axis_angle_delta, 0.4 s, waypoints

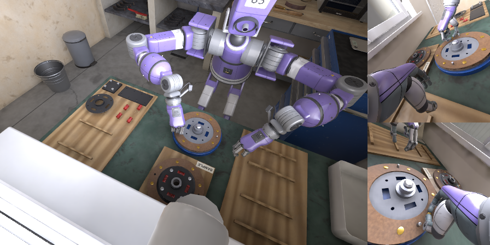R 518 -107 39, -6 -4 -100, 80 60 -7, 0, tips 18 35 107, 19 55 108, 7 44 66, -10 42 59. L 522 188 72, 0 0 -100, -69 72 0, 43, tips 14 -18 124, 23 -75 126, 6 -76 126, -10 -40 66. Base. Camera 960 51 730, -57 -17 -80, -39 92 7

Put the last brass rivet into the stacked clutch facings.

right position: 0.0 0.0 0.0; gripper: 0.7; thumb: 0.0 -0.5 0.0; index: -0.1 0.6 0.0; middle: 0.0 0.0 0.2; ring: 0.0 -0.1 0.2
left position: 0.0 0.0 0.0; gripper: 4.3; thumb: 0.0 0.0 0.0; index: 0.0 -0.1 0.0; ring: 0.0 0.0 0.0
base: 0.0 0.0 0.0
